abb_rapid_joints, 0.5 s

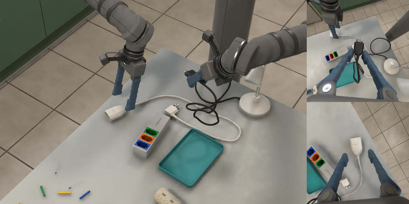R joints 70 46 -81 102 -153 103 66, 574 -257 58, 23 -12 -96, -66 -75 -6, 70. L joints 83 14 -77 60 -102 111 -128, 571 -23 208, -36 -47 -81, -69 72 -11, 27. Camera 1643 142 1269, -66 -18 -73, -28 96 1
T_ROB_R: MoveAbsJ [69.6,45.7,-81.1,101.7,-152.6,103.2,66.1], vmax, fine, tool0;
T_ROB_R: g_MoveTo 69.7;
T_ROB_L: MoveAbsJ [83.0,14.4,-76.9,59.9,-101.6,111.0,-127.7], vmax, fine, tool0;
T_ROB_L: g_MoveTo 27.2;

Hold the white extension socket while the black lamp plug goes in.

T_ROB_R: MoveAbsJ [68.0,44.4,-83.9,97.2,-151.4,96.8,68.1], vmax, fine, tool0;
T_ROB_R: g_MoveTo 60.7;
T_ROB_L: MoveAbsJ [83.0,14.4,-76.8,60.0,-101.7,111.0,-127.7], vmax, fine, tool0;
T_ROB_L: g_MoveTo 0.0;
